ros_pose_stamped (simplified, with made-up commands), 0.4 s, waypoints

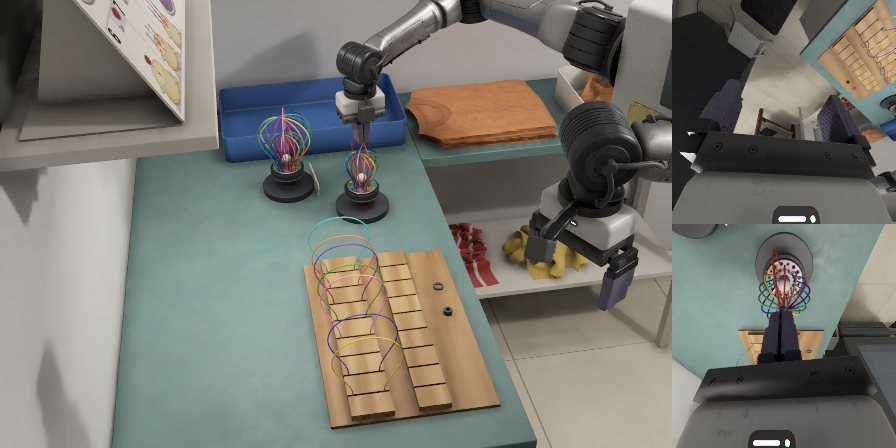R 314 -602 1019, 0 0 -100, -95 30 0, 1. L 620 212 1327, 0 0 -100, 0 -100 0, 94. Base. Camera 1278 666 1976, -46 -65 -60, -80 59 -3
right_pose: {position: {x: 0.3141, y: -0.6016, z: 1.0186}, orientation: {x: -0.590, y: 0.807, z: -0.001, w: 0.000}}
right_gripper: {position: 0.0013}
left_pose: {position: {x: 0.6201, y: 0.2120, z: 1.3271}, orientation: {x: 1.000, y: 0.000, z: 0.000, w: 0.000}}
left_gripper: {position: 0.0940}
base: {forward: 0.0000, left: 0.0000, turn_left: 0.000}

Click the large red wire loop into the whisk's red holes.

right_pose: {position: {x: 0.3135, y: -0.6019, z: 1.0228}, orientation: {x: -0.590, y: 0.807, z: 0.001, w: -0.001}}
right_gripper: {position: 0.0003}
left_pose: {position: {x: 0.6198, y: 0.2125, z: 1.3275}, orientation: {x: 1.000, y: 0.000, z: 0.000, w: 0.000}}
